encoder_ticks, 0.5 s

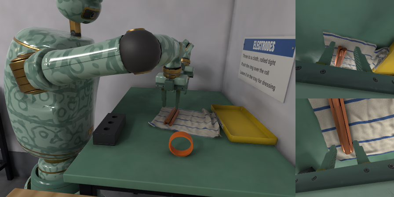R joints 119 22 -97 101 130 -93 32, 497 -25 936, 4 14 -99, 96 -27 0, 41. L joints 104 42 -79 92 140 -108 -20, 546 164 942, -9 -32 -94, 96 -27 0, 46. Torso joints 207. Base. Camera 446 -752 1184, -5 95 -30, 100 6 3
3400,2295,947,3198,3529,991,2409,41,3232,2528,1144,3099,3646,823,1825,46,207,0,0,2048

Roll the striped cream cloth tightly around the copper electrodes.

3371,2333,988,3262,3550,933,2215,33,3219,2509,1163,3134,3661,744,1670,35,207,0,0,2048
